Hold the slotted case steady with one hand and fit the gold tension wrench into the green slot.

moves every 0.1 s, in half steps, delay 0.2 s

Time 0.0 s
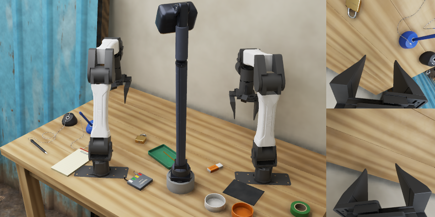C529 R580716620499600499400500508075 L448716655500600498400501508075

hold
L512500492500502500500
L530500478502506501500
L551498453504510500500
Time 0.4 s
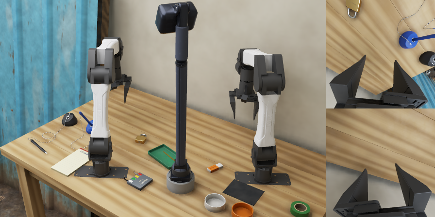C529 R580716620499600499400500508075 L448716655500600498400501508075

L568492432507514498500
L572490415507516498500
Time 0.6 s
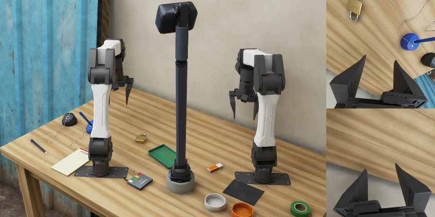C529 R580716620499600499400500508075 L452716652500600498401501510075

L568494402506516500500
L555498397504516500500
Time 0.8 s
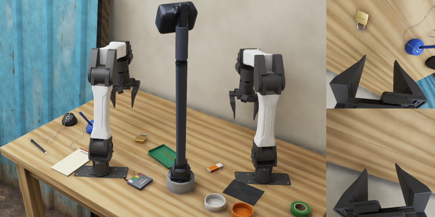C529 R580716620499600499400500508075 L459716645501600500401501516075

L546502393504516500500
L539504391506516500500
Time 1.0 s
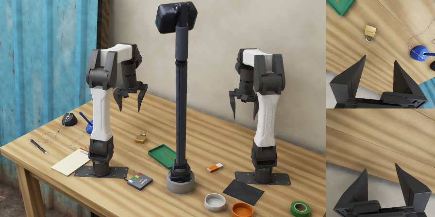C529 R580716620499600499400500508075 L465715635501600501402501522075

L532504390506516500500
L525506387506516500500
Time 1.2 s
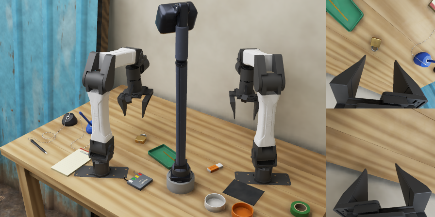C529 R580716620499600499400500508075 L470716624501600502404501528075

L518510383506516502500
L514514383506516502500
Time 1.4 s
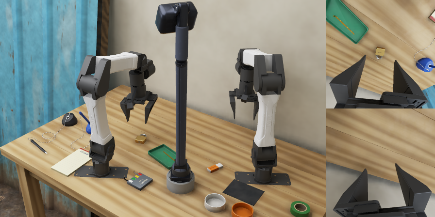C529 R580716620499600499400500508075 L473716613502600504406500533075

L514516387506516502500
L513518385506516502500
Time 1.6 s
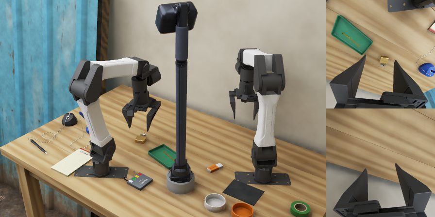C529 R580716620499600499400500508075 L475717602502600506408500539075

L511522380506516502500
L504528379505516504500
